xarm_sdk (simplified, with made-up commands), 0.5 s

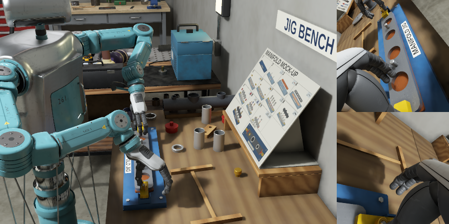R 535 -242 63, 0 0 -100, 99 -16 0, 72, tips 15 3 124, 21 89 125, 4 89 125. L 371 101 64, 0 0 -100, -58 81 0, 70, tips 16 -4 124, 21 -89 125, 4 -89 125. Base. Camera 809 -1063 713, -24 87 -43, 97 26 -1
right.set_servo_cartesian([535.3, -241.8, 63.1, -180.0, 0.1, 81.0])
right.set_gripper_position(634)
right.move_thumb(15.2, 2.6, 124.3)
right.move_index(21.3, 89.1, 125.2)
right.move_middle(4.3, 89.3, 125.0)
left.set_servo_cartesian([370.8, 101.5, 63.8, 180.0, 0.2, -144.3])
left.set_gripper_position(624)
left.move_thumb(16.4, -3.8, 124.1)
left.move_index(20.8, -89.4, 125.1)
left.move_middle(4.2, -89.1, 125.2)
base.move(0.0, 0.0, 0.0)

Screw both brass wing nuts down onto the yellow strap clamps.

right.set_servo_cartesian([552.3, -227.9, 64.7, -180.0, -0.1, 80.9])
right.set_gripper_position(535)
right.move_thumb(19.2, 6.8, 124.2)
right.move_index(21.2, 89.3, 125.2)
right.move_middle(4.6, 89.7, 124.9)
left.set_servo_cartesian([371.4, 123.1, 64.5, 179.9, 0.1, -144.4])
left.set_gripper_position(663)
left.move_thumb(12.5, -0.2, 124.2)
left.move_index(20.8, -89.6, 125.1)
left.move_middle(4.3, -89.9, 125.2)
base.move(0.1, -0.2, 0.0)
